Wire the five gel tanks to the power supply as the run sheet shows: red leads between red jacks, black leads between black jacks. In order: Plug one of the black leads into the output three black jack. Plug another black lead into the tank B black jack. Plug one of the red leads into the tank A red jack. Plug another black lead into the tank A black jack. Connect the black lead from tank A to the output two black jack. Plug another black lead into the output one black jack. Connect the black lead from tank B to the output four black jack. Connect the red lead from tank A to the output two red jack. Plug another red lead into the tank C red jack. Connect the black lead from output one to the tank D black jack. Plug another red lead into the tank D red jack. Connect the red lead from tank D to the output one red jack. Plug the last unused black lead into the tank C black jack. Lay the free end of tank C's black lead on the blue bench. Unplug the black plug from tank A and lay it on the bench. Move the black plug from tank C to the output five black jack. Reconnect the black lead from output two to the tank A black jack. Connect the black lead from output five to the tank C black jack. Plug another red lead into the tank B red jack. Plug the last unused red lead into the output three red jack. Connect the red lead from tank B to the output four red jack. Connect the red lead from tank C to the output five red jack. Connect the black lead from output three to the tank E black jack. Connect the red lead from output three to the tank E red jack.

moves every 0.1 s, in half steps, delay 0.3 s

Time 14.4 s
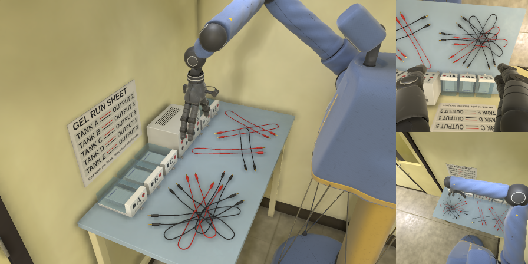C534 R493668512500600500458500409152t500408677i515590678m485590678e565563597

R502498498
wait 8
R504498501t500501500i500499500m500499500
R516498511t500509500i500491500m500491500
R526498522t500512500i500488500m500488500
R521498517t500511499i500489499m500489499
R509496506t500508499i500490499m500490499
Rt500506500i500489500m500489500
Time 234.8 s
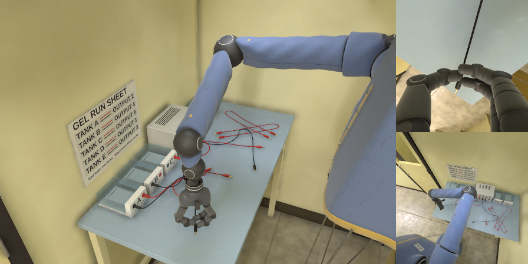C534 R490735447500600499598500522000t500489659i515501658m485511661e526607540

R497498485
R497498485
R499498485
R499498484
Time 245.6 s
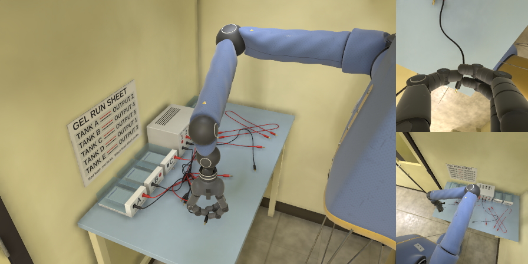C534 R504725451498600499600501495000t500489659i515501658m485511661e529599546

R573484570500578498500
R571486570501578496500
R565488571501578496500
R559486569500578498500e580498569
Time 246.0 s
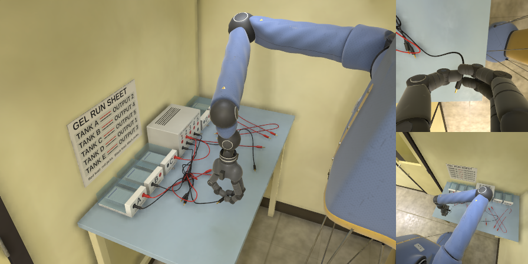C534 R521721469498600499582501442000t500489659i515501658m485511661e541593564

R555490570500578498500e582492566
R546492573500578498500
R540492576500578498500
R537494577500576498500
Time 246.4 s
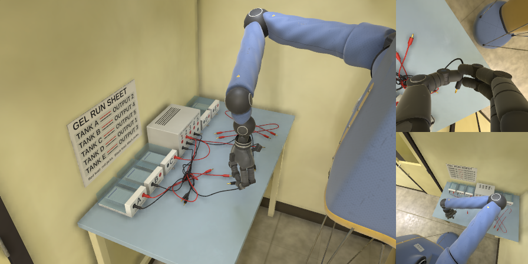C534 R535719485499600499534500406000t500489659i515501658m485511661e558593580

R530496582500578498500
R526498583500578498500e604492552
R525498585502576498500
R523496586502576498500
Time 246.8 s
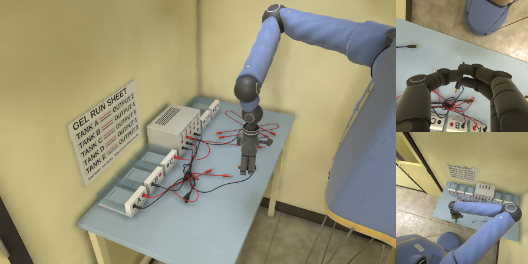C534 R544718503499600499474499403000t500489659i515501658m485511661e579593595

R521498588500578498500
R518502591500578498500
R509504598502578500500e601498527
R498508602502576500500e588496520
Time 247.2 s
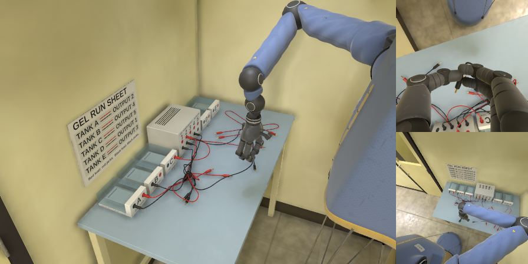C534 R549718523500600499424500435000t500489659i515501658m485511661e602592605

R487512602502572500500e572502515
R477516603502570500500e557508510
R467518601502564500500e538510506
R459522598500554500500e516512501
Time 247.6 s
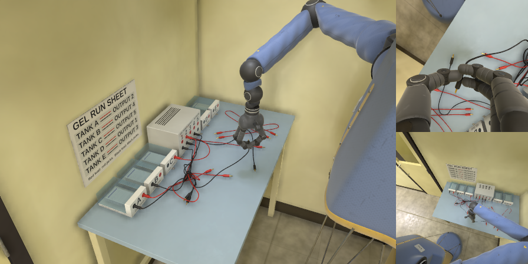C534 R550720546500600499401500490000t500489659i515501658m485511661e624592610

R456522597502538500500e508510502
R456522597502522500500e498512500
R458524597502510500500e492514498
R458524595
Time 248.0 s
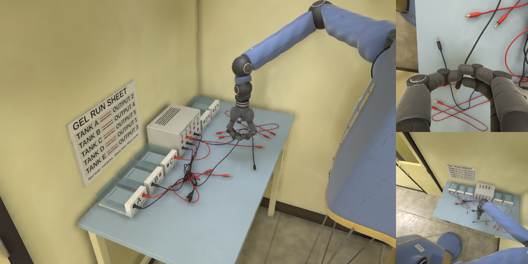C534 R542725569500600499406501535000t500489659i515501658m485511661e631593611

R460528596
R465530593
R471526582
R476522569504498503500
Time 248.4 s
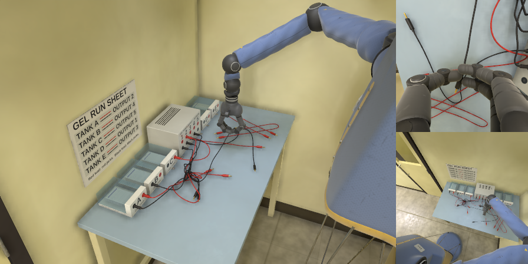C534 R533731592501600498409502542000t500489659i515501658m485511661e628596611

R481516551
R486512536
R492504517
hold
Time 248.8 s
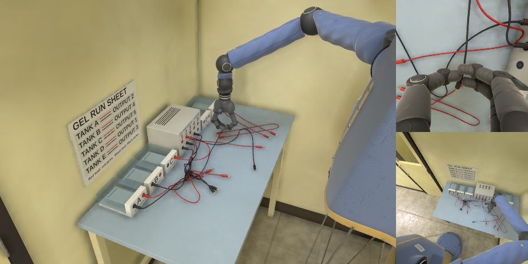C534 R527738610501600499409501542000t500489659i515501658m485511661e623600610

hold
hold
R500496498
hold
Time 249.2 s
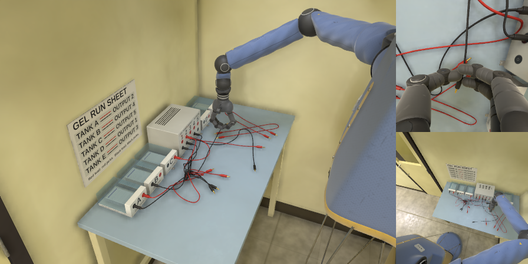C534 R525739614500600499409500541000t500489659i515501658m485511661e622601610

R502496500
R503496505
R502496509
R502498509
R505498507
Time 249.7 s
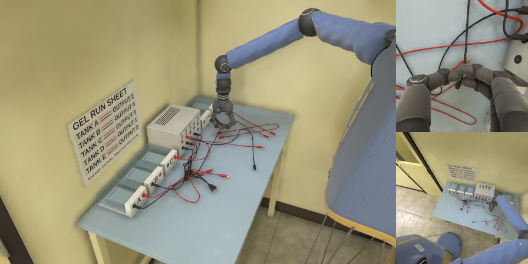C534 R525739614500600500409500541000t500489659i515501658m485511661e622601610

R505496507
R502496509
R502498509
R504498509
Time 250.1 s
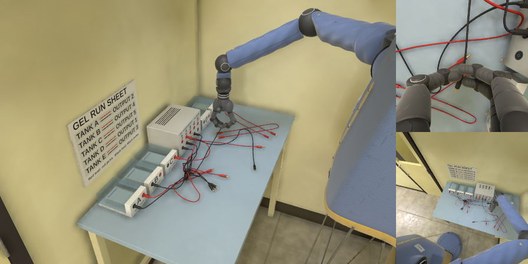C534 R526740616500600500409500541000t500489659i515501658m485511661e622601610

R504496509
R504496509
R504496509
R504498509
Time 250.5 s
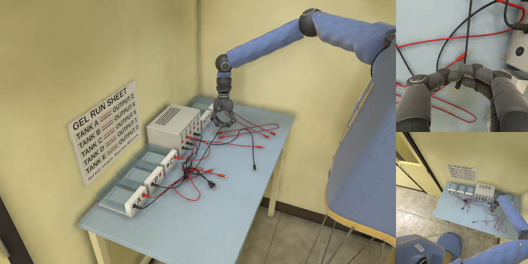C534 R526740619500600500409500541000t500489659i515501658m485511661e623601610

R504498509
R504496509
R504496509
R506498509
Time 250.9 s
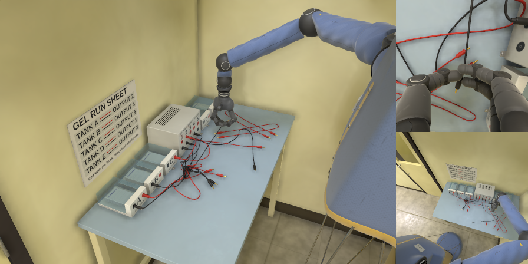C534 R527740621500600500409500541000t500489659i515501658m485511661e623601610

R506498511
R506496511
R506496509
R506498509
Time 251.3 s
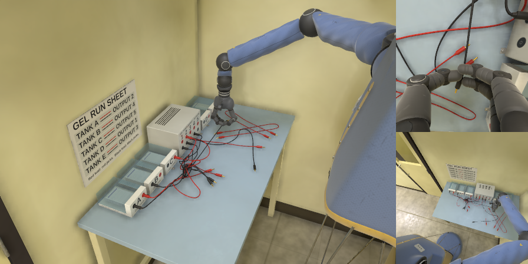C534 R528740623500600500409500541000t500489659i515501658m485511661e623601610

R506498511
R505498513e494502499
R507498514e494496499
R508496512e496502499
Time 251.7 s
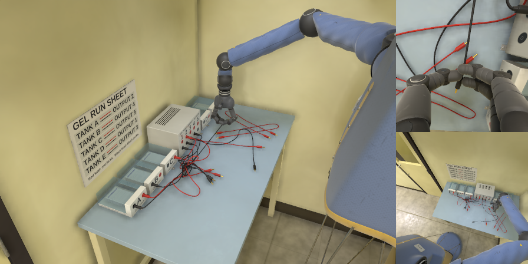C534 R528740626500600500409500541000t500489659i515501658m485511661e624602610

R507496514e494506499
R509498514e494508499
R507498514e498504498
R509498514
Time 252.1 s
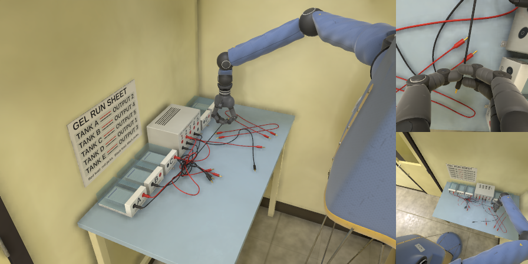C534 R528740628500600500409500541000t500489659i515501658m485511661e623601610

R509498514
R509496516
R503496495
hold
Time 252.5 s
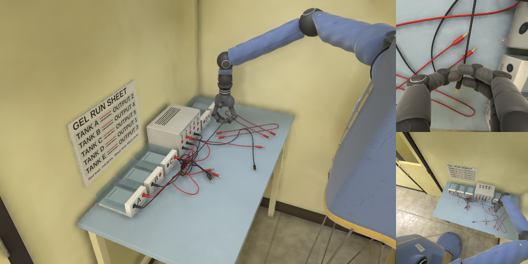C534 R529740630500600500409500541000t500489659i515501658m485511661e623601610

hold
hold
hold
hold
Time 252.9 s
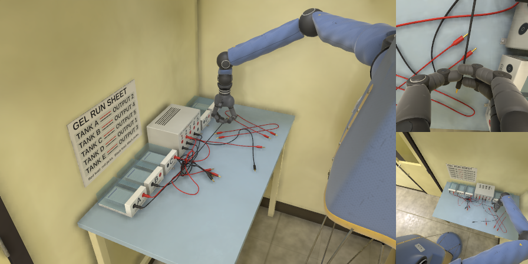C534 R529740630500600500409500541000t500489659i515501658m485511661e623601610

R508496502t500508495i500497499m500492496
hold
R509498506m500491496
hold
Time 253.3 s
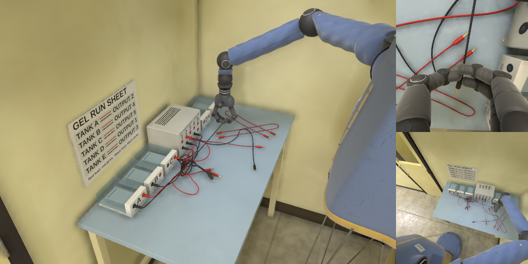C534 R529740630500600500409500541000t500489659i515501658m485511661e623601610

R509498508
R508496510
R508496510
R510496510
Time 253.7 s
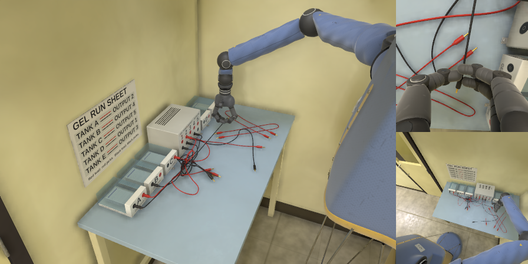C534 R529740630500600500409500541000t500489659i515500658m485511661e624601610

R512498511
R500496498500500500500
R501496494
hold
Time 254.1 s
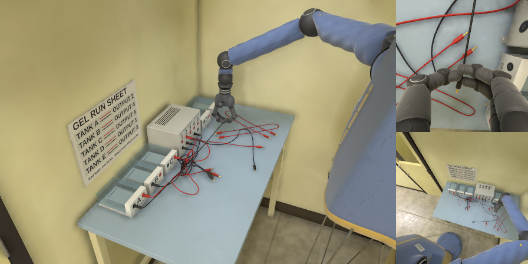C534 R529740631500600500409500541000t500489659i515500658m485511661e624601610

hold
hold
hold
R500500498502502500500
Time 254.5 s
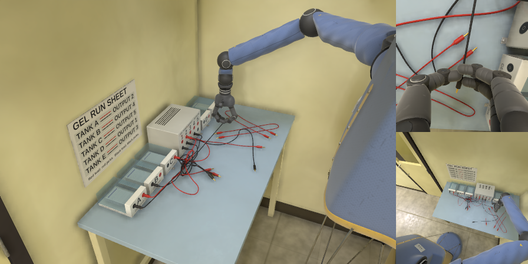C534 R529740630500600499409500541000t500489659i515500658m485511661e624601610

R493502494
R489502494
R489500496
R495500497
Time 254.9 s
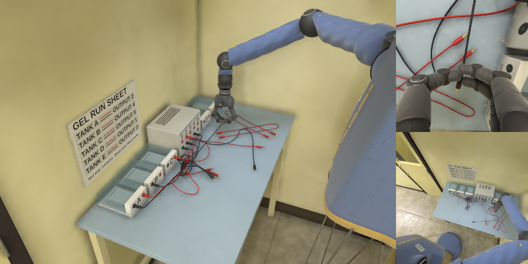C534 R528741629499600500409499541000t500489659i515500658m485511661e623602610

hold
R502496498
hold
hold
